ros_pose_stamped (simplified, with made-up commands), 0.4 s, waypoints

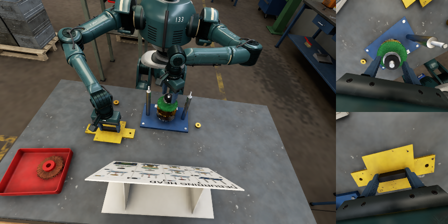R 545 -202 28, -1 0 -100, 0 -100 0, 70. L 419 56 174, 1 -1 -100, -75 -66 0, 59. Base. Camera 949 25 713, -63 5 -78, -7 99 12
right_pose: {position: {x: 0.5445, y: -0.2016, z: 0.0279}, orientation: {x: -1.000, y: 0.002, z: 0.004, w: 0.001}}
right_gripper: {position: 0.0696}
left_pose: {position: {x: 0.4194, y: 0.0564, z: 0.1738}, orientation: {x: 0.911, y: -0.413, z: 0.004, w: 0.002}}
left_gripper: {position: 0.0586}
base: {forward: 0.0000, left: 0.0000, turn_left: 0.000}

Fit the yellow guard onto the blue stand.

right_pose: {position: {x: 0.5476, y: -0.1918, z: 0.0753}, orientation: {x: -1.000, y: 0.002, z: 0.004, w: 0.000}}
right_gripper: {position: 0.0573}
left_pose: {position: {x: 0.4297, y: 0.0659, z: 0.2185}, orientation: {x: 0.955, y: -0.296, z: 0.003, w: 0.001}}
left_gripper: {position: 0.0486}
base: {forward: -0.0001, left: 0.0000, turn_left: 0.000}
